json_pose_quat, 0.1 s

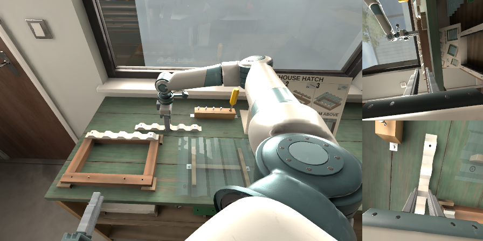R 583 -437 17, 0 0 -100, -68 73 0, 31. L 482 -19 38, 68 -73 0, 0 0 -100, 22. Base. Head -45 44. Camera 112 -60 643, 51 -51 -70, -71 -71 0
{"right": {"position": [0.583, -0.437, 0.017], "rotation": [0.002, -0.366, 0.931, 0.001], "gripper": 0.031}, "left": {"position": [0.482, -0.019, 0.038], "rotation": [0.259, -0.259, 0.659, -0.657], "gripper": 0.022}, "base": [0.000, 0.000, 0.000], "head": [-0.786, 0.768]}

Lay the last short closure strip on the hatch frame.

{"right": {"position": [0.591, -0.428, 0.051], "rotation": [0.003, -0.365, 0.931, 0.001], "gripper": 0.000}, "left": {"position": [0.482, -0.018, 0.038]}}
